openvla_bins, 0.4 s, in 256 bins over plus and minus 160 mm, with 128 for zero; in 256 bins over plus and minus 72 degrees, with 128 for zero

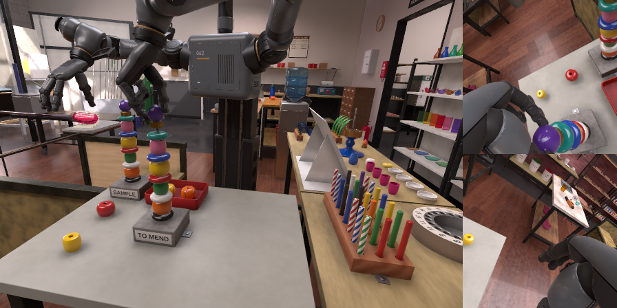R -475 -148 719, -3 95 31, -43 27 -86, 96, tips 17 -13 122, 29 106 123, 6 107 125, -18 107 121. L -177 -97 541, 35 90 27, 93 -37 1, 18, tips 16 -22 124, 25 -68 125, 6 -45 64, -13 -42 57. Camera 401, 3 -95 -31

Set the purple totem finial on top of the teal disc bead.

128 128 128 128 128 128 255 128 128 128 128 128 128 128 128 128 128 128 128 128 133 130 128 128 128 7 128 128 128 128 128 128 128 128 128 128 128 128
